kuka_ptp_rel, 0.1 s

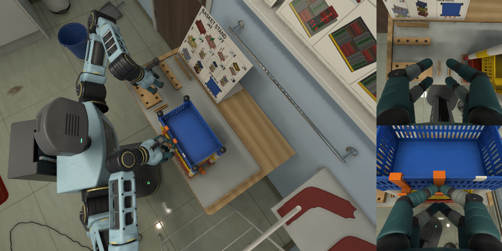R joints 148 47 -94 135 -74 75 -20, 355 -64 307, 63 23 -74, 37 -93 2, 0, tips 19 -8 129, 19 8 130, -19 4 130, -19 -6 130. L joints 141 62 -91 132 -69 107 2, 346 224 289, 42 17 -89, 38 -92 0, 22, tips 18 19 131, 19 -19 131, -19 -19 131, -19 19 131. Torso joints 641. Base. Camera 365 -226 1066, 10 29 -95, 98 -19 4

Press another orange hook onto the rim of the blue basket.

R: PTP_REL {A1 -0.15, A2 0.06, A3 -0.14, A4 0.38, A5 -0.34, A6 -0.18, A7 0.31}
L: GRIP(21.9)
